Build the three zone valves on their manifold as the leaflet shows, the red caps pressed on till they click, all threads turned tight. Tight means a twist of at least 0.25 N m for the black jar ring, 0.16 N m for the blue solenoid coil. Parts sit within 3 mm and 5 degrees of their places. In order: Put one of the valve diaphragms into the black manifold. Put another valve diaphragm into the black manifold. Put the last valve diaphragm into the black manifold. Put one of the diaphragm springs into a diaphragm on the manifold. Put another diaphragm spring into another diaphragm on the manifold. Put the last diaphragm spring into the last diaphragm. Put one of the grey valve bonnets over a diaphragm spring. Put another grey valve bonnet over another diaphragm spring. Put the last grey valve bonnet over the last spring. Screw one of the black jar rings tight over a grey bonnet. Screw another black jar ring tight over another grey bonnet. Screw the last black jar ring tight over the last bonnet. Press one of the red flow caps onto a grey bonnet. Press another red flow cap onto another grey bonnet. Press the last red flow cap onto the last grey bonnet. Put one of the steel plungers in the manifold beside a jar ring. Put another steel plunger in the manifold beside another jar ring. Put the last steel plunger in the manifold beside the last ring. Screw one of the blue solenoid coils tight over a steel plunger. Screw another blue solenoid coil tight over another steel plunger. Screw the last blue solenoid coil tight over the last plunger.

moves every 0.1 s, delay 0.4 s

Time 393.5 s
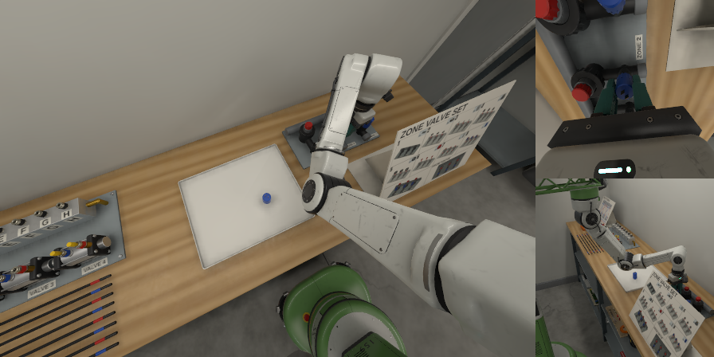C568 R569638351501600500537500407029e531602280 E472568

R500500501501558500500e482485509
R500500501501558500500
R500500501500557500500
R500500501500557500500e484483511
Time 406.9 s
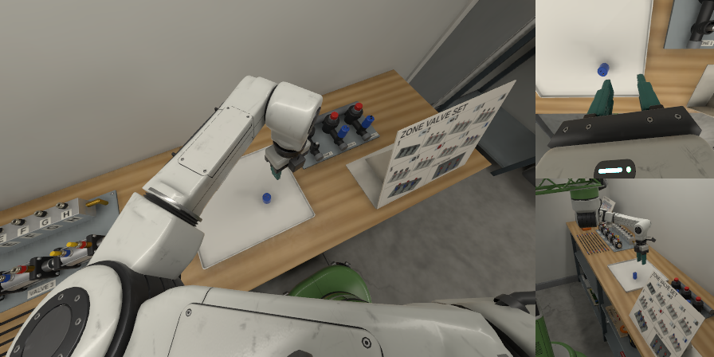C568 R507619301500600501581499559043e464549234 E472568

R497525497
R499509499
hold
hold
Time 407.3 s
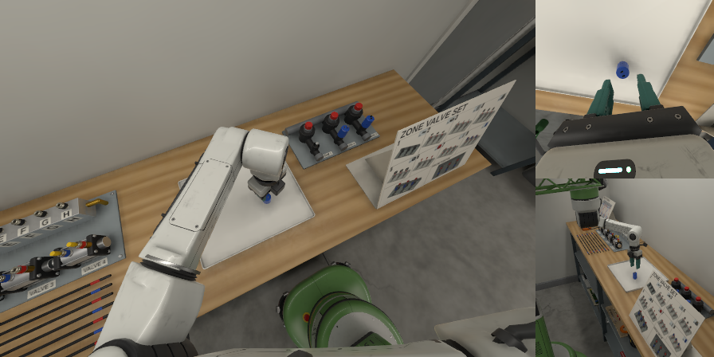C568 R497635292500600500568500574043e467555218 E472568

R501507500500495500500
R500516500500490500500
R500521500500492500500
R500520500
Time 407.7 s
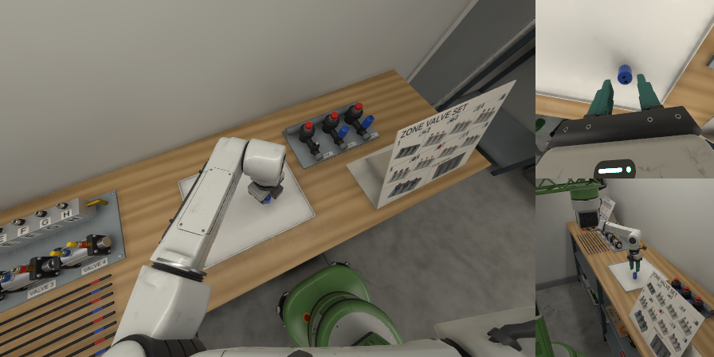C568 R497639291500600500566500575043e469559217 E472568

R501517500
R501514499
R500508500
hold
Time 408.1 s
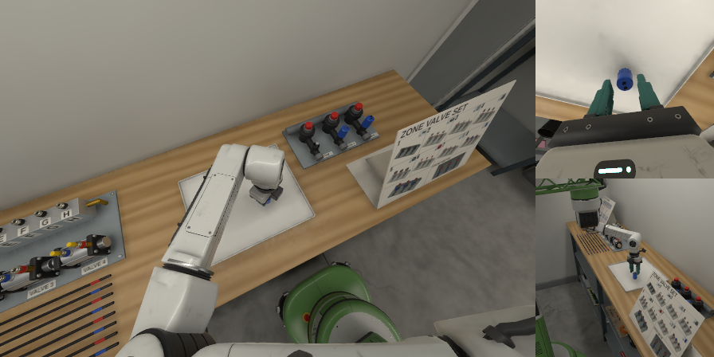C568 R497646291500600500559500581043e470563217 E472568

hold
R500499500500500500460
R500499500500500500460
R500500500500500500460
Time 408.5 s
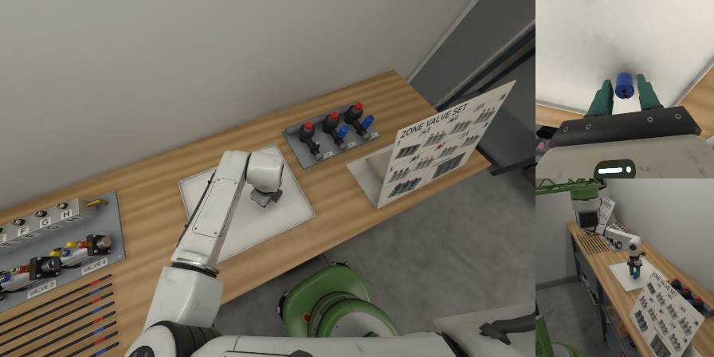C568 R497651291500600500559500581043e472566217 E472568

R500500499500500500460
R500500499500500500468
hold
R500498500
R500492500
R500485501
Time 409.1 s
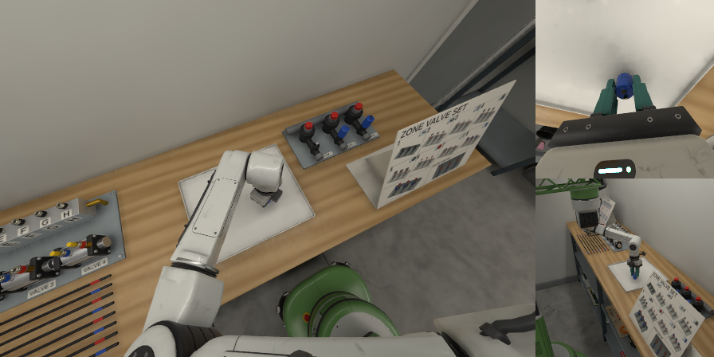C568 R497650291500600500559500581029e472566217 E472568

R501479501
R501478500
R500486499
R500495500
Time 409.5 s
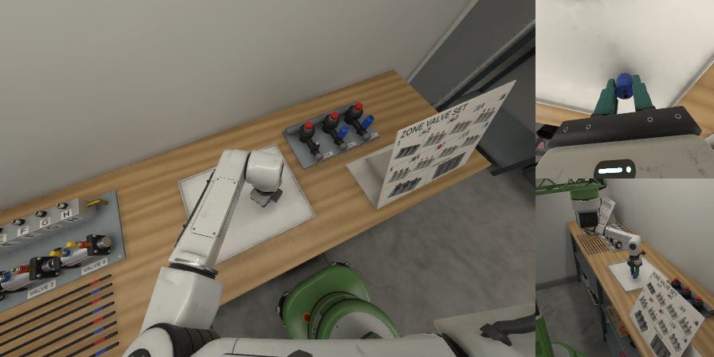C568 R497648291500600500559500581029e471565217 E472568

R500499500
hold
hold
R500479500500497500500
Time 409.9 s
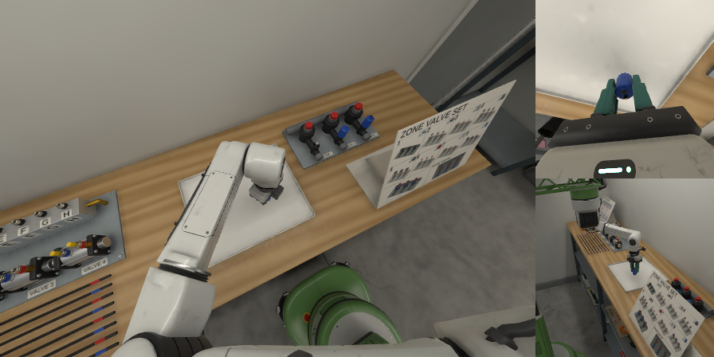C568 R497642291500600500559500581029e470561217 E472568

R500458500500494500500
R500445500500489500500
R501443501500486500500
R502442502500484500500
R503442503500483500500
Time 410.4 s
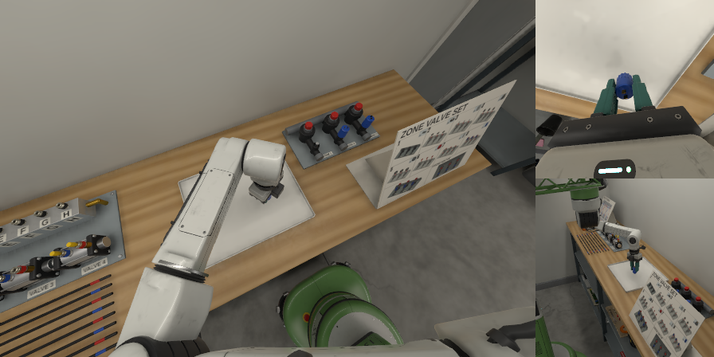C568 R497636291500600500557500582029e469560216 E472568

R504442504499483500500
R506443506499484500500
R509444510500484500500
R513446514500483500500
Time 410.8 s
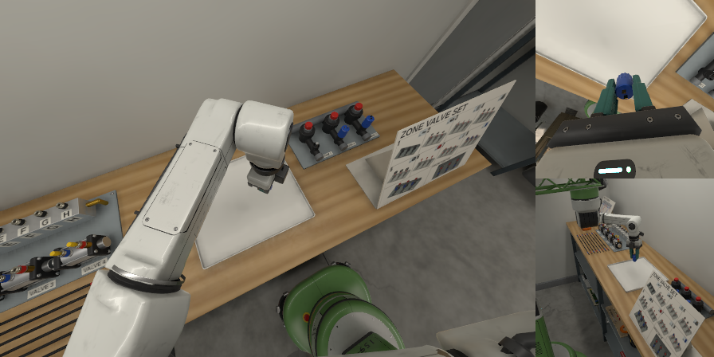C568 R497612292500600500539500592029e466551215 E472568

R521456522500483500500
R529468530500483499500e497488554
R535483538500484499500
R538493542500484500500
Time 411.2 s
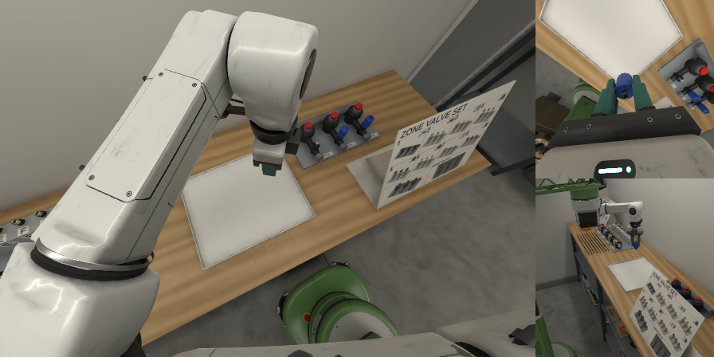C568 R500589295500600500516500599029e463541221 E472568

R540499543500484500500
R541500542501483500500e515490562
R540500542501483500500e518487558
R539502542501483500500e522493555
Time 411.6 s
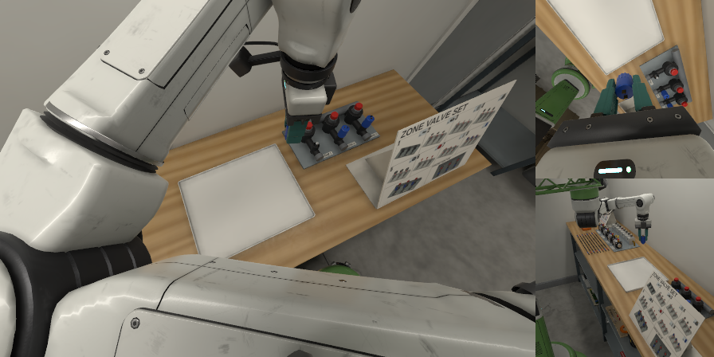C568 R513577308500600500492500600029e462535242 E472568

R535515538500484500500e523507547
R530530532501484500500e522514537
R522544522501484500500
R514551515501483500500
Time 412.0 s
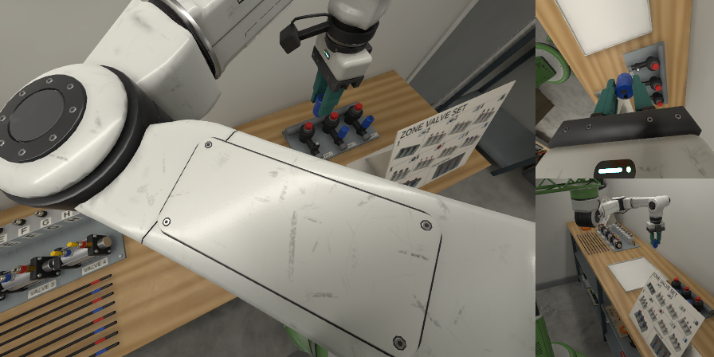C568 R529578326500600500468500595029e468532269 E472568

R508556509500483499500
R505557506500484499500e508532499
R504557503501484500500
R503556502501484500500
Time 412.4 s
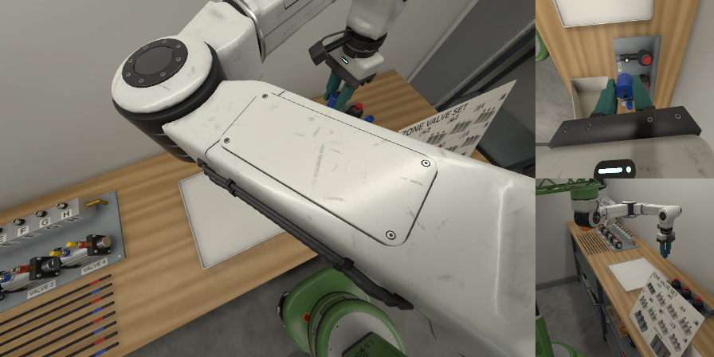C568 R541591337500600500447500585029e477536285 E472568

R501552501501488500500
R500544500500493500500
R500526499500497500500
hold
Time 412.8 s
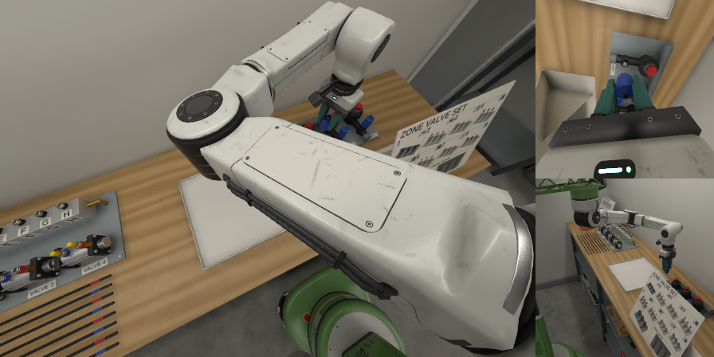C568 R543615340500600500428500569029e481551286 E472568

hold
hold
hold
R500505500
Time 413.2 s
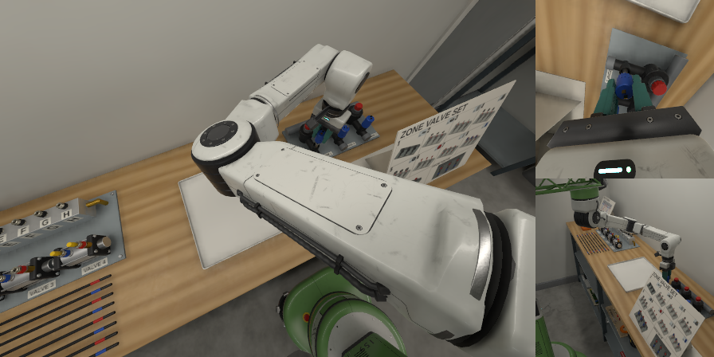C568 R543631340500600500422500562029e484562283 E472568

R500511501
R501514500e503504501
R501513500
R500510500
R500507500
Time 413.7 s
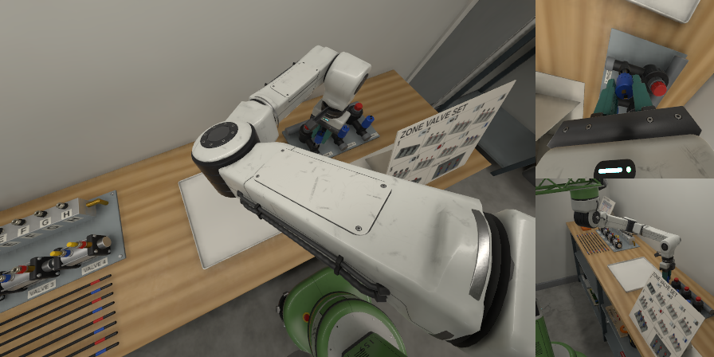C568 R543632340500600500422500562029e484562283 E472568

hold
hold
R500501501500520500500
R500501501501540500500
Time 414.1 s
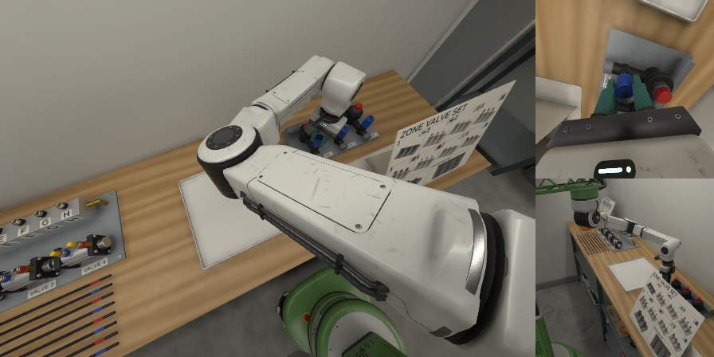C568 R543637340500600500422500562029e486564283 E472568

R500501501501550500500e497483509
R500501501500551500500
R500501500500552501500
R500501500501552501500
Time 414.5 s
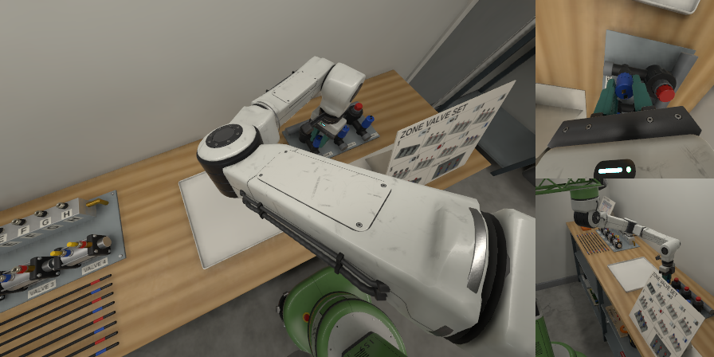C568 R543637340500600500434501576029e486564283 E472568

R500500500501551500500e499485507
R500500500500551500500
R500500500500551500500
R500500500500551500500e501487507
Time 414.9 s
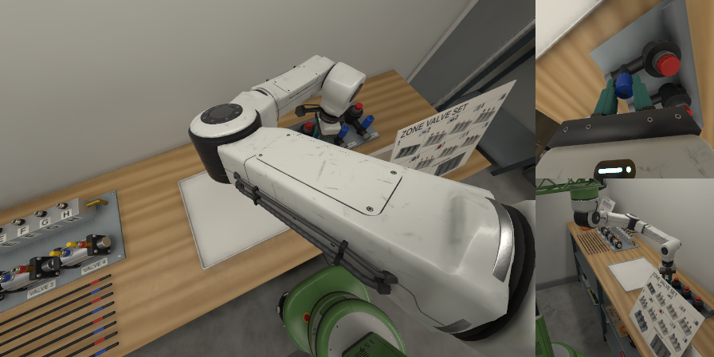C568 R543637340500600500501500600029e485557287 E472568

R500500500500551500500
R500500500500551500500
R500500500500550500500e501489506
R500500500500550500500
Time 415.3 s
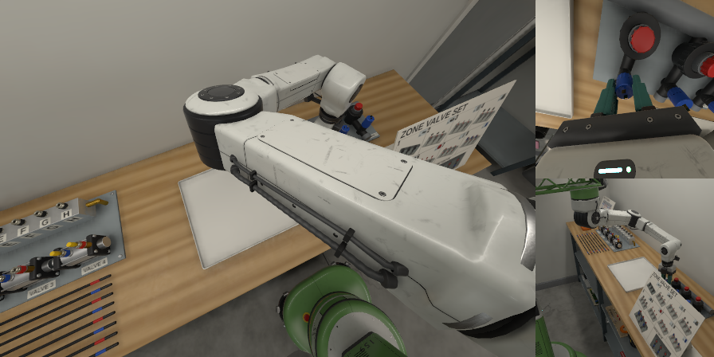C568 R543637340500600500568500573029e484551289 E472568

R500500500500551500500
R500500500500548500510e502491505
R500500500500530500509
R500500500500512500500
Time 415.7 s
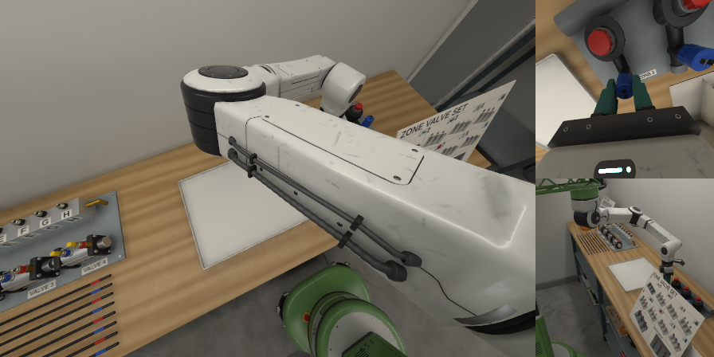C568 R543637340500600500600500509029e485546292 E472568

hold
hold
hold
hold
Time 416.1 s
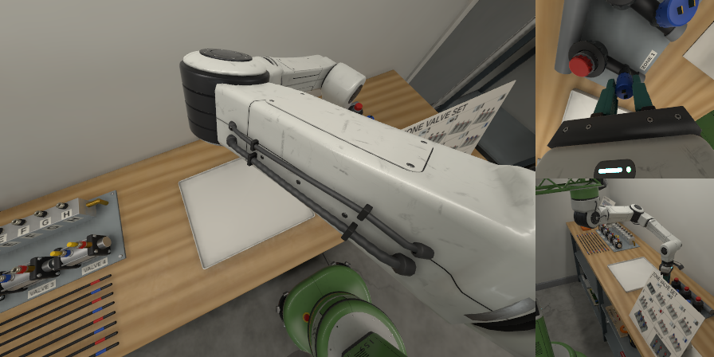C568 R543638340500600500590500456032e485543294 E472568

hold
R500500500500476500500
R500500500500453500500e499508496
R500500500500443500500
R500499500500443500500
R500500499500443500500e498510494
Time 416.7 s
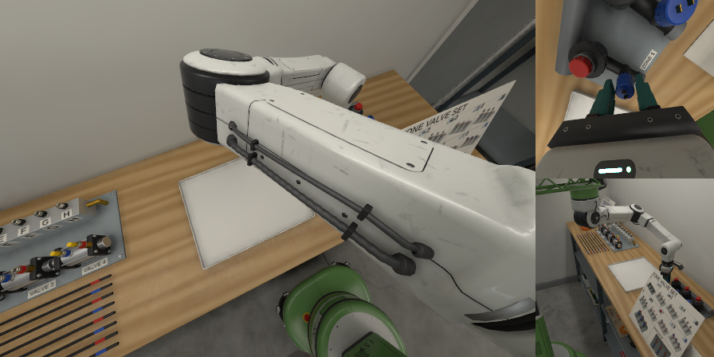C568 R543638340500600500591500458038e485543294 E472568

R500499500500442500500
R501500500500442500500
R500500500500442500500
R500500499500443500500e500513493
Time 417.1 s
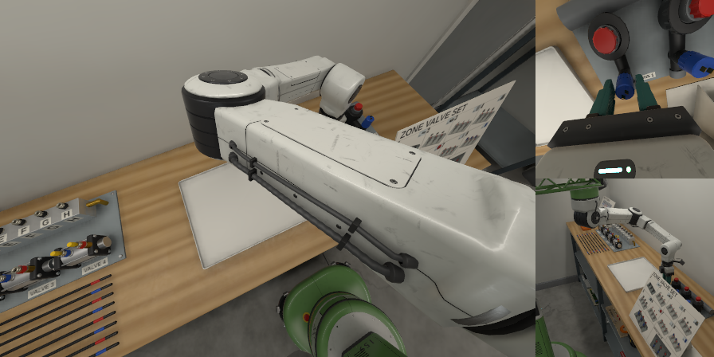C568 R543638340500600500596500527038e485548291 E472568

R500499500500443501500
R500499500500442501500
R501500500500442500500e502517492
R500500500500442500500
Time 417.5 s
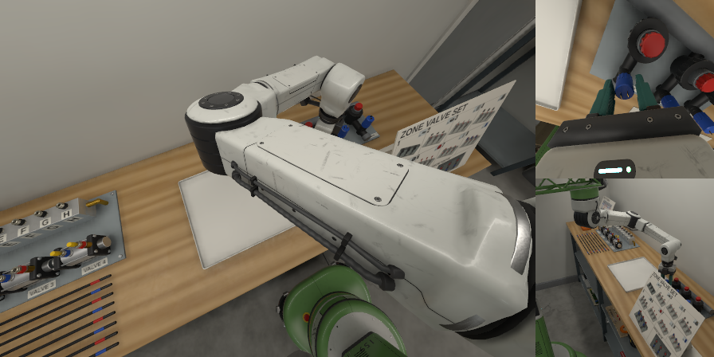C568 R543638340501600500535500594038e484553288 E472568

R500500500500443500500
R500500500500443500500e504518491
R501500500500442500500
R501500500500442500500
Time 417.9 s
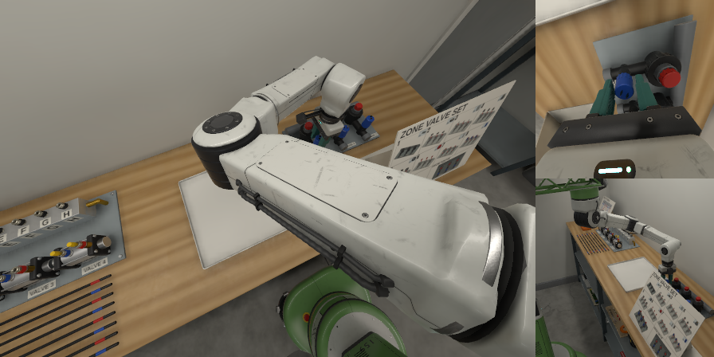C568 R543638340500600500454500589038e485559285 E472568

R500500499500443501500e507519491
R500499500500443501500
R500500500500442500500e508519491
R500500500501442500500
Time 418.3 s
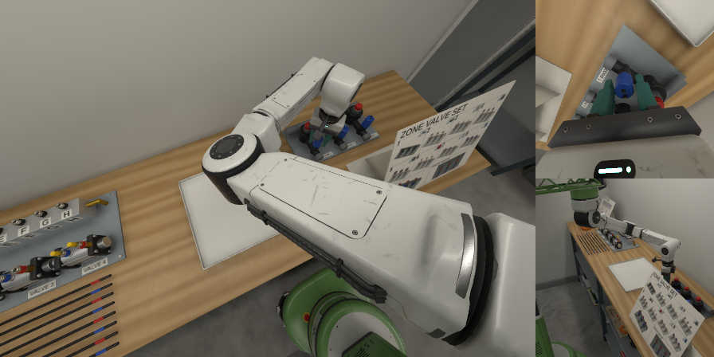C568 R543638340500600500403501526038e487567281 E472568

R500500500500443500500
R501500500500443500500e514522490
R500500500500442500500
R500499500500442500500e516521490
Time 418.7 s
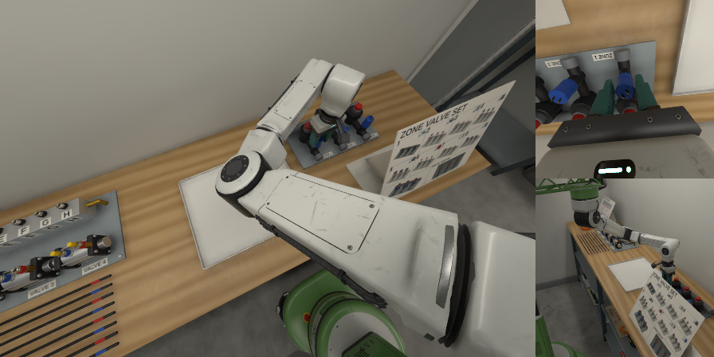C568 R543638340500600500416500446038e490576277 E472568

R500500499500443500500
R500500499500443501500e519521491
R500500500500446501500
R500499500500465500500
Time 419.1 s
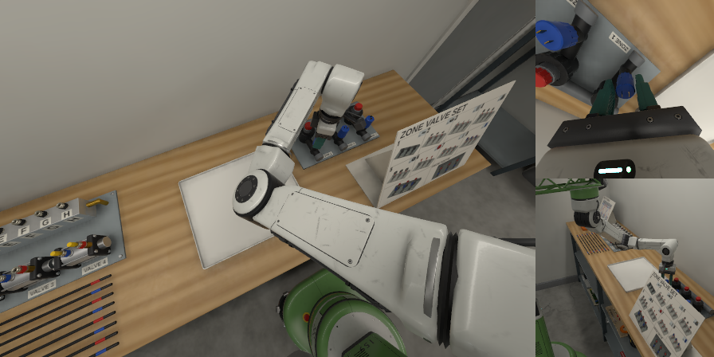C568 R543638340500600500473500404038e496585273 E472568

hold
hold
R501500500500500501462
hold
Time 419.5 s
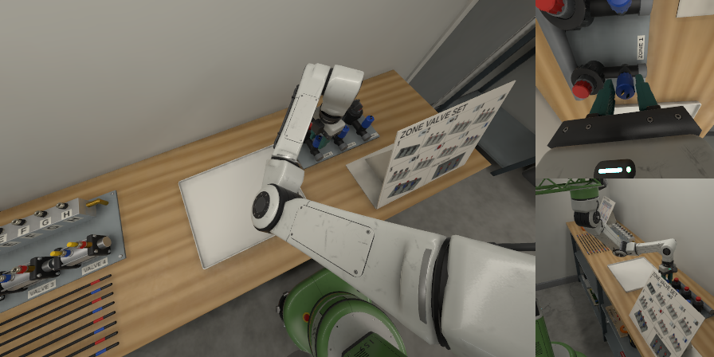C568 R543638340500600500558499418038e503594269 E472568

hold
hold
hold
hold
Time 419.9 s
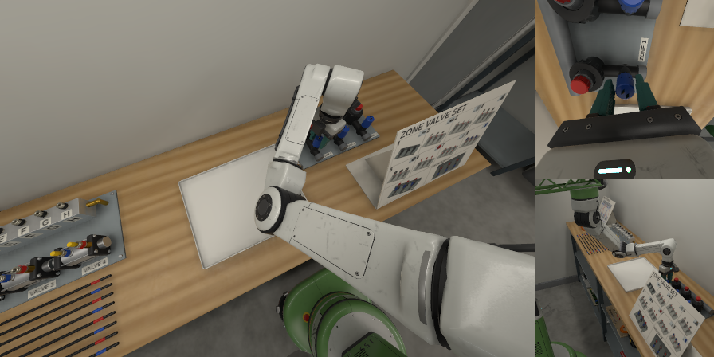C568 R543638340500600500562500421038e505596269 E472568

hold
hold
hold
hold
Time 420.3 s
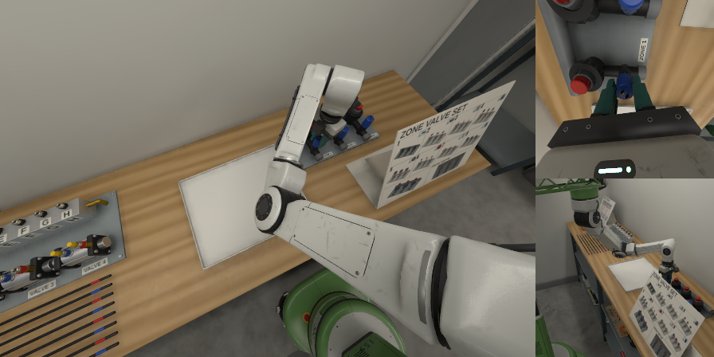C568 R543638340500600500562500421029e505596269 E472568

R500500500500524500500e488490504
R500500500500547500500
R500500500500557500500e478478509
R500500500500557500500
R500500500500557500500e482477510
R500500500500558500500
R500500500500558500500
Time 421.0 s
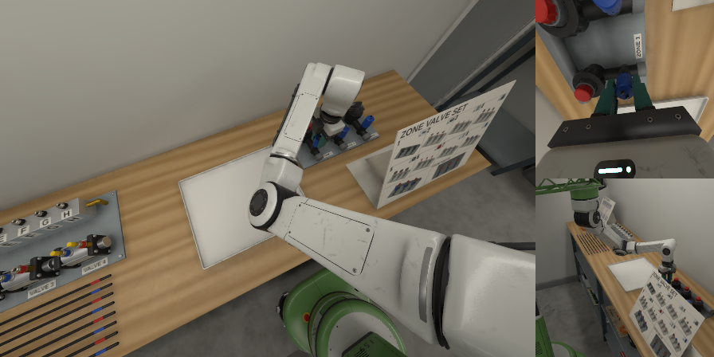C568 R544638340500600500533500406029e501592270 E472568

R500500501500558500500e486476512
R500500501500558501500
R500500501500557501500
R500500501500557500500e492478511
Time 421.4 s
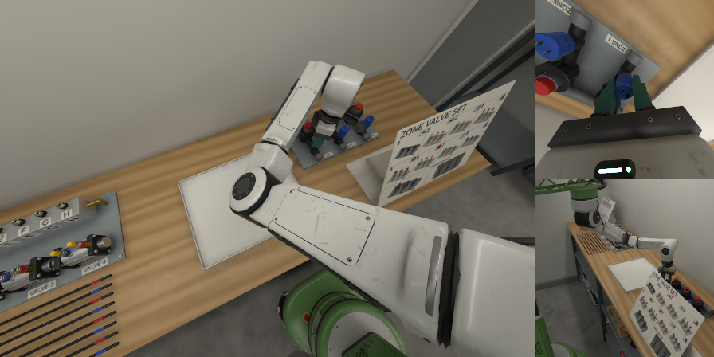C568 R543638340500600500453500412029e494583274 E472568

R500500501500558500500
R500500501501558500500
R500500501501558500500e494479510
R500500501501558500500
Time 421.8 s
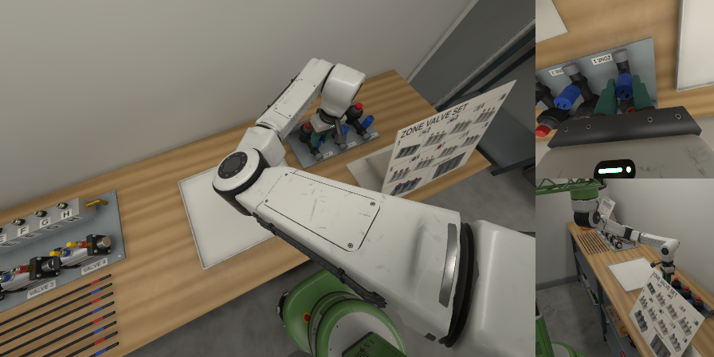C568 R543637340500600500403500475029e489573279 E472568

R500500501500557501500
R500500501500557501500e498482510
R500500501501558500500
R501500501501558500500
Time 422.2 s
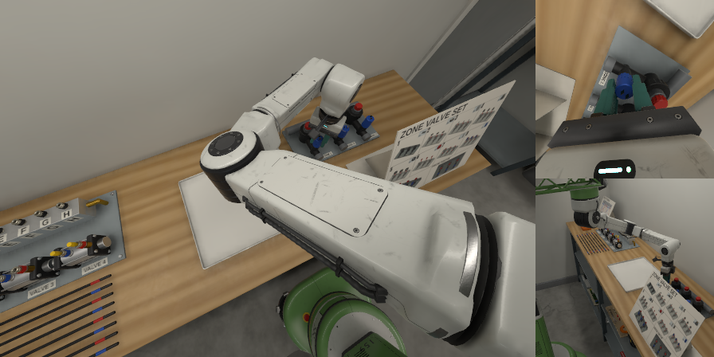C568 R543638340501600500411501546029e486565283 E472568

R501500500500558500500e499483509
R500500500500558500500
R500500500500558500500
R500500500500558500500e501485508
